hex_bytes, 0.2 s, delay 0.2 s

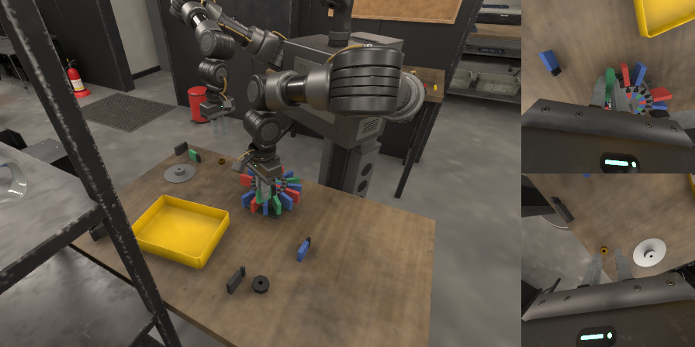R -146 471 865, 0 100 0, -73 0 -68, 25. L 1 509 587, 0 100 0, -56 0 83, 11. Base. Camera 641, -1 60 80, 100 1 0

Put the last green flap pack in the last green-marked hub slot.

62F85E93B80B7EF7BEC648589B984E7F67FD94BFFF800800800
